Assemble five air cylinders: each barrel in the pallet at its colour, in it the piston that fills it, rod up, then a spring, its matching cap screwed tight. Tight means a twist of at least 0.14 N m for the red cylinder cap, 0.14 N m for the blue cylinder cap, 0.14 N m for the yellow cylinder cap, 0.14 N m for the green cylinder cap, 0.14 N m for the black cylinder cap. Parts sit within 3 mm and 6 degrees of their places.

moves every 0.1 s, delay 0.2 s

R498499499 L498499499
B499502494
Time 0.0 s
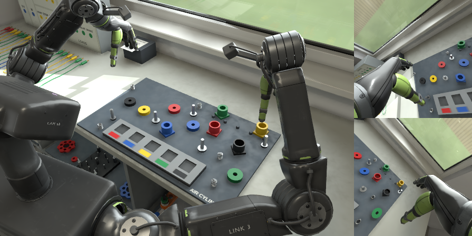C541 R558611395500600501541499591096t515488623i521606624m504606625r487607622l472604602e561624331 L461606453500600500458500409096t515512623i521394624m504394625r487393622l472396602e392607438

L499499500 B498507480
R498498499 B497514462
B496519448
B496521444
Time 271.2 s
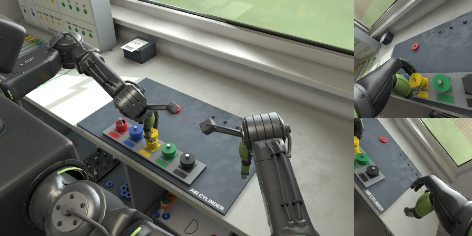C541 R544636369500600500529500596059t515510624i524583625m506583625r490540566l479540559e536598271 L480654417500600499487499401038t515480624i524427625m506428625r490458556l478458551e422598444

L498503500e502493498
L499502499e502493498
L499502500e502492498
L498503500e502495498
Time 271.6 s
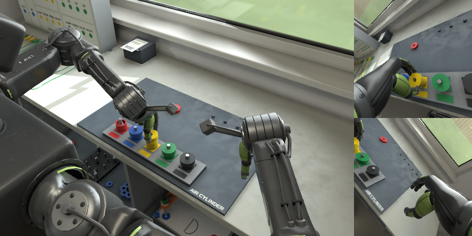C541 R544636369500600500529500596059t515510624i524583625m506583625r490540566l479540559e536597271 L480656417501600498487499401038t515480624i524427625m506428625r490458556l478458551e422594444

L499500500e502493498
Le502495498
hold
hold
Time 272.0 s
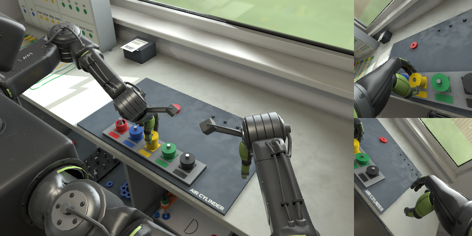C541 R544636369500600500529500596059t515510624i524583625m506583625r490540566l479540559e536598271 L480657417501600498487498401038t515480624i524427625m506428625r490458556l478458551e422592444

hold
L498502500
L498505500
L498505500
L499503499500501499500
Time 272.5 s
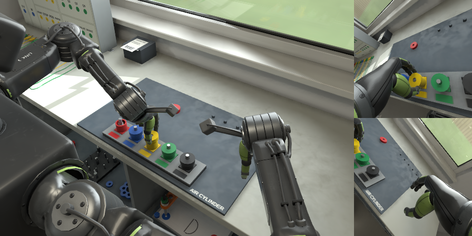C541 R544636369500600500529500596059t515510624i524583625m506583625r490540566l479540559e536598271 L480658417501600498487498401038t515480624i524427625m506428625r490458556l478458551e422592444

L499502499500508500500
L498501500500517500500
L498501501500527500500
L498502501500537500500t500483496m501509497r500499499e472493514
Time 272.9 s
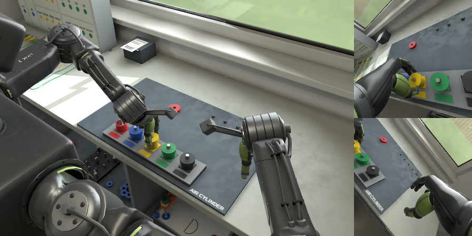C541 R544636369500600500529500596059t515510624i524583625m506583625r490540566l479540559e536598271 L481659416501600498483499402037t515480624i524427625m506428625r490458556l478458551e422592444

L498502501499545500500
R499499500 L498502501499549500500e459495515
L498502500499550500500
L497502500499551499500m499507498e464496508
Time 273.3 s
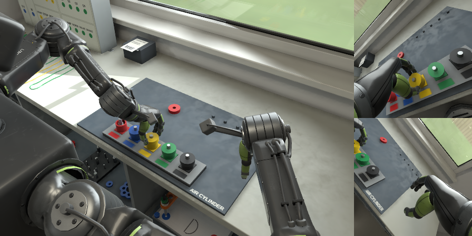C541 R544636369500600500529500596059t515510624i524583625m506583625r490540566l479540559e536597271 L481659417500600498429498430038t515480624i524428625m507428624r490457556l478458551e406589451

L497502500499545499500e474488504
L497503501500538500500
L498502501500534500500
L498502502499531500500
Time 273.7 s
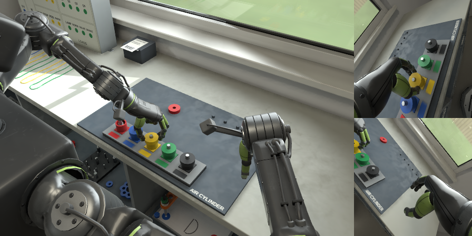C541 R544636369500600500529500596059t515510624i524583625m506583625r490540566l479540559e536597271 L481659417498600499400498492037t515480624i524427625m506428624r490457556l478458551e394584453

L498502502499529499500
L498502502500529499500e497525505
L499502501500531500500e497544507
L499502501499536500500e505553504
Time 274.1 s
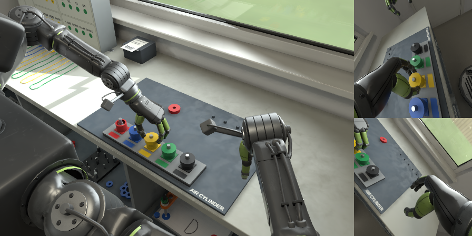C541 R544636369500600500529500596059t515510624i524583625m506583625r490540566l479540559e536597271 L481659417498600500407498537037t515480624i524427625m506428624r490457556l478458551e393587454

L499502501499540500500
L498502501500545500500
L499502501500549500500
L499502500499552500500
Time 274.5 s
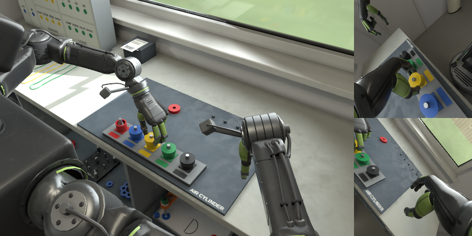C541 R544636369500600500529500596059t515510624i524583625m506583625r490540566l479540559e536598271 L481659417498600501440498580037t515480624i524427625m506428624r490457556l478458551e399604454

L499502500499552500500
L499501500500552500500e547498479
L499501500500552500500e545489477
L499501500500551500500
